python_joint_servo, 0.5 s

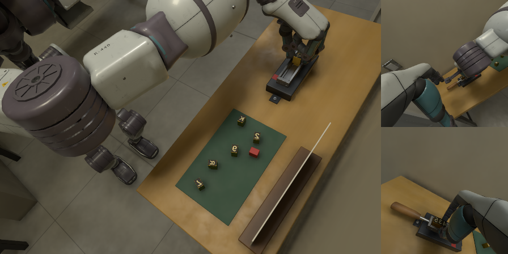R joints 135 -16 -93 74 60 -89 96, 706 416 67, 5 2 -100, 100 -7 5, 7, tips 21 39 153, 24 77 155, 9 55 78. L joints 85 108 -26 120 100 -71 22, 538 527 253, 0 0 -100, -100 0 0, 119, tips 21 14 152, 30 -128 154, 6 -130 154. Torso joints 287. Camera 851 -45 582, -41 26 -87, 76 62 -18
right.servo_j([2.356, -0.286, -1.632, 1.291, 1.055, -1.552, 1.670])
right.gripper.move(0.007)
right.move_thumb(0.021, 0.039, 0.153)
right.move_index(0.024, 0.077, 0.155)
right.move_middle(0.009, 0.055, 0.078)
left.servo_j([1.491, 1.887, -0.450, 2.087, 1.743, -1.235, 0.382])
left.gripper.move(0.119)
left.move_thumb(0.021, 0.014, 0.152)
left.move_index(0.030, -0.128, 0.154)
left.move_middle(0.006, -0.130, 0.154)
torso.move(0.287)

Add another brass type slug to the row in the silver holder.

right.servo_j([2.378, -0.250, -1.620, 1.336, 1.077, -1.577, 1.683])
right.gripper.move(0.011)
right.move_thumb(0.021, 0.036, 0.153)
right.move_index(0.023, 0.081, 0.155)
right.move_middle(0.009, 0.055, 0.079)
left.servo_j([1.491, 1.887, -0.455, 2.090, 1.740, -1.231, 0.384])
left.move_index(0.030, -0.129, 0.154)
torso.move(0.289)
